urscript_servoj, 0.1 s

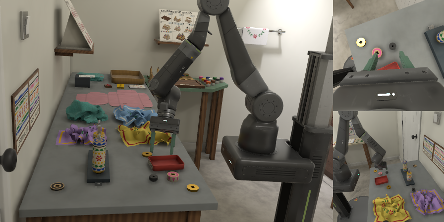R joints 0 41 105 52 43 56, 443 78 100, 8 54 -84, 99 -13 1, 62. Torso joints 482. Base. Camera 530 1231 592, -8 -96 -28, -100 6 8
servoj([0.0034, 0.7078, 1.8240, 0.9085, 0.7478, 0.9700])
rq_move(111)
set_torso([0.482])
set_base([0.000, 0.000, 0.0000])

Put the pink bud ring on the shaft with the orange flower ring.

servoj([-0.0505, 0.7371, 1.8851, 0.9735, 0.7138, 0.8573])
set_base([0.000, 0.000, 0.0002])
